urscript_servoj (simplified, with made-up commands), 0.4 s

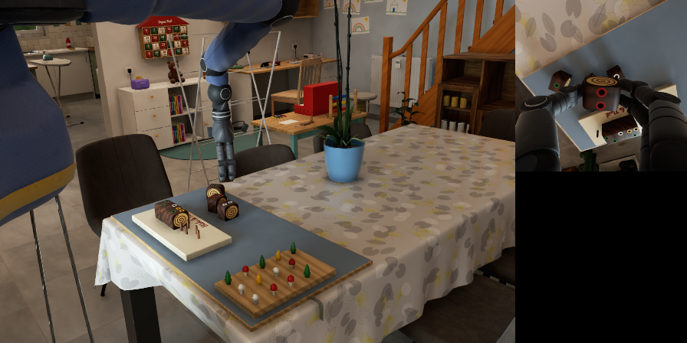R joints 88 17 -114 71 -65 4 -66, 898 -84 164, 2 0 -100, -85 -52 -2, 55, tips 0 -39 176, 15 39 178, -15 39 178. Torso joints 894. Camera -399 -737 670, 87 36 -34, 37 -93 -4
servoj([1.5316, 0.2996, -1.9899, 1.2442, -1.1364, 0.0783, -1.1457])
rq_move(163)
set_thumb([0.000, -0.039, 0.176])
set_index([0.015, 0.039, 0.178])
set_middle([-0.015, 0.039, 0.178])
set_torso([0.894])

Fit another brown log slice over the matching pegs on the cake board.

servoj([1.4449, 0.2272, -1.8457, 1.3335, -1.2423, -0.0580, -0.3818])
rq_move(188)
set_thumb([0.000, -0.029, 0.174])
set_index([0.015, 0.030, 0.176])
set_middle([-0.015, 0.030, 0.176])
set_torso([0.896])
